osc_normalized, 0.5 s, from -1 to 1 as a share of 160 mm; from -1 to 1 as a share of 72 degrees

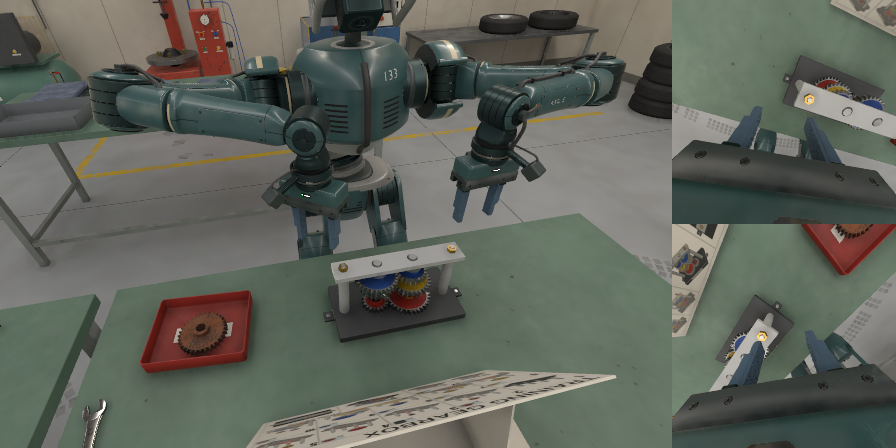R 383 -159 1022, 0 0 -100, -65 -76 0, 58. L 387 155 1023, 0 -2 -100, 11 -99 2, 60. Base. Camera 873 -216 1443, -77 14 -62, 21 98 -3

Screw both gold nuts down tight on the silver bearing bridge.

[-0.215, -0.392, 0.138, 0.000, 0.000, 0.000, -0.09, -0.201, 0.398, 0.141, 0.000, 0.000, 0.000, -0.10, 0.000, 0.000, 0.000]
